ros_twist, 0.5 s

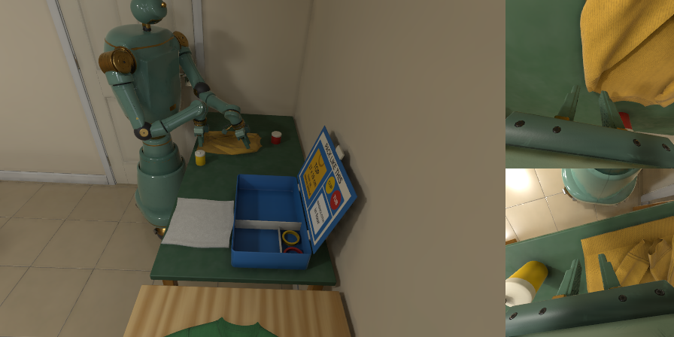R 353 -61 814, -3 5 -100, -33 94 5, 30. L 597 28 818, 37 18 -91, -33 94 5, 33. Base. Camera 1024 -1180 1597, -25 77 -59, 94 34 5

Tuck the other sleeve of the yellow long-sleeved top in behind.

right_twist: {linear: {x: -0.004, y: -0.010, z: -0.065}, angular: {x: -0.01, y: 0.01, z: -0.02}}
right_gripper: {position: 0.030}
left_twist: {linear: {x: 0.005, y: -0.001, z: -0.058}, angular: {x: 0.00, y: 0.00, z: -0.02}}
left_gripper: {position: 0.033}
cmd_vel: {linear: {x: 0.000, y: 0.000}, angular: {z: 0.000}}
